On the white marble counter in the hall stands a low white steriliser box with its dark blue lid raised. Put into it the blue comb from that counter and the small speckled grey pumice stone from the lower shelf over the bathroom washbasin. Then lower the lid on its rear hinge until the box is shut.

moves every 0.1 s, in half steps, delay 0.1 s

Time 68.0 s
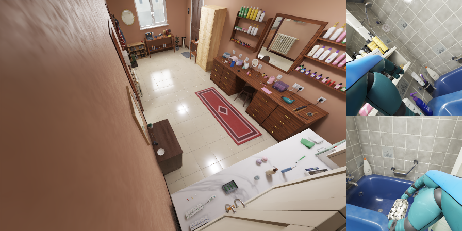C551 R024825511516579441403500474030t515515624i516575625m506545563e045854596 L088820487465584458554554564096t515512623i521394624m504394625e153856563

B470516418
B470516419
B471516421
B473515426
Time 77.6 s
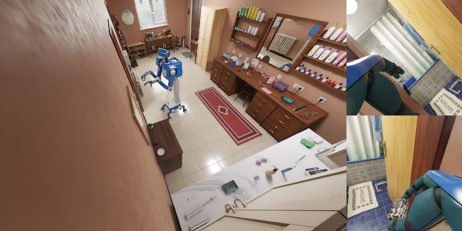C551 R330825750477579444407500538030t515515625i515574625m506545563e402854805 L367821693447584488582554519096t515512623i521394624m504394625e470856714

B435533548
B434534549
B433534551
B435533550
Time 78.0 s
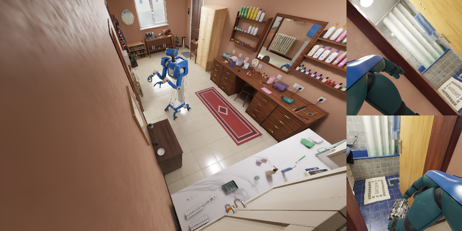C551 R363825737484579441404500526030t515515625i515574625m506545563e424854801 L406821684449584482579554529096t515512623i521394624m504394625e501856718

B435532549
B438531546
B443529544
B447528541
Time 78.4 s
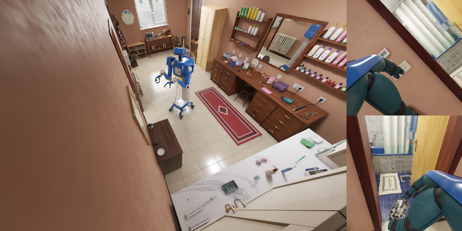C551 R407825726493579439401500511030t515515625i515574625m506545563e459854799 L458820681452584474573555541096t515512623i521394624m504394625e549856730

B452525537
B456523533
B464519528
B471515522
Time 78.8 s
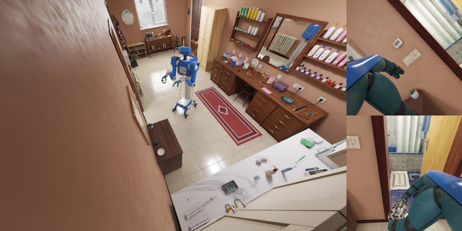C551 R433825723499579439400500502030t515515625i515574625m506545563e475854800 L488820682455584470569555547096t515512623i521394624m504394625e570856738

B479511516
B486508510
B494504505
B500502502
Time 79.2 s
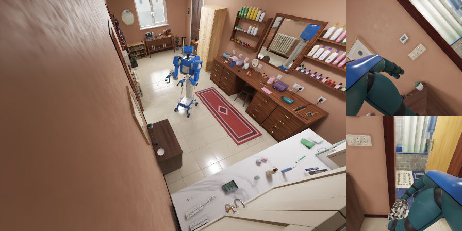C551 R448825722502579439400500497030t515515625i515574625m506545563e485854801 L504820685456584467567555551096t515512623i521394624m504394625e583856744

B505503503
Rt503515498i501487498 B508506506
B511509509
B514511512
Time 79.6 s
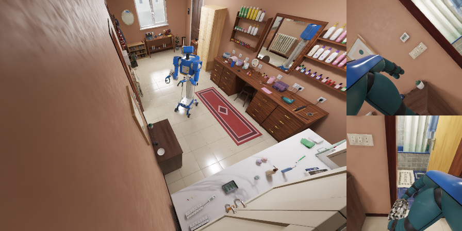C551 R448825720503579439400500495030t515515625i515574625m506545563e486854799 L505820683457584467566554551096t515512623i521394624m504394625e585856743

B518514515
B521517517
Rt500514498 B524520520
B526522523
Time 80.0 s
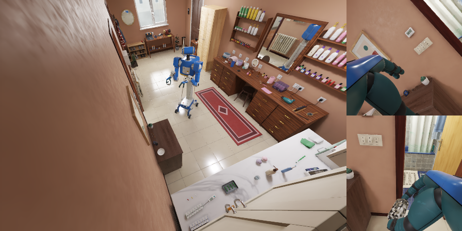C551 R454825704506579439400500491030t516515625i515575625m506545563e489854783 L513820670459584465564555555096t515512623i521394624m504394625e591856732

B529524526
B532527528
B535530530
B537532532
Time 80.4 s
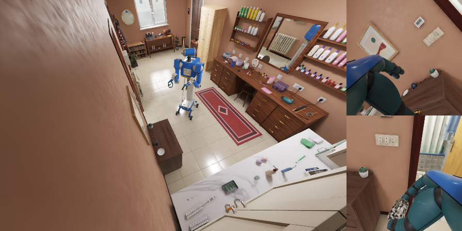C551 R464825684510579440401500484030t516515625i515575625m506545563e493854767 L525820654461584462560554559096t515512623i521394624m504394625e597856723

B540535535
B542536537
B545539539
B547540541
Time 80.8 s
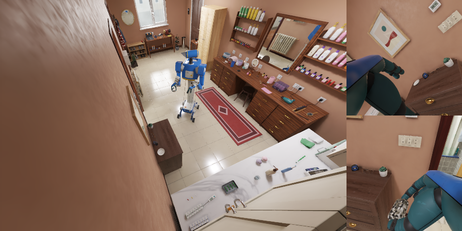C551 R481825654516579441403500474030t516515625i515575625m506545563e501854740 L544820631465584458554554564096t515512623i521394624m504394625e610856706

B548542542
B550543544
B552545546
Rt499514498 B554547548
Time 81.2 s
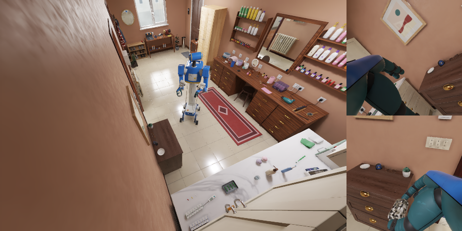C551 R505825621523579443407500463030t516515625i515575625m506545563e515854708 L571821605470584454546554570096t515512623i521394624m504394625e627856688

B555549549
B556550550
B557551551
B559552552
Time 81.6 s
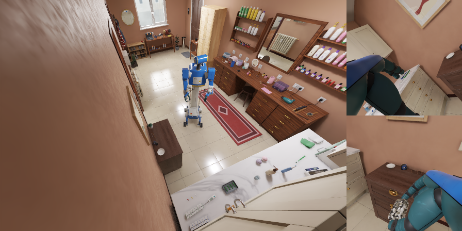C551 R538825586530579447413500450030t514515625i515575625m506545563e536854674 L606820580477584451535554576096t515512623i521394624m504394625e650856670

B560552552
B559552552
B559552552
B560553553
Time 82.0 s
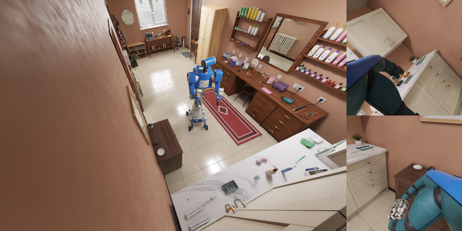C551 R579825554538579452422500438030t514515625i515575625m506545563e564854641 L647821558485584448524554581096t515512623i521394624m504394625e676856654

B560553554
B559553553
B560553553
B559553552
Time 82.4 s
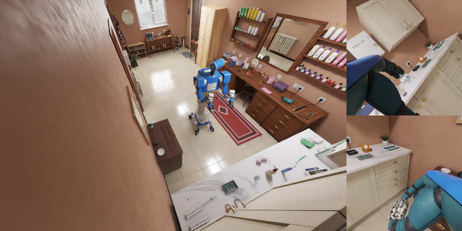C551 R630825526546579459433500425030t514515625i515575625m506545563e605854606 L697820542494584446509554583096t515512623i521394624m504394625e713856640

B558552552
B557551551
B557550550
B555548548
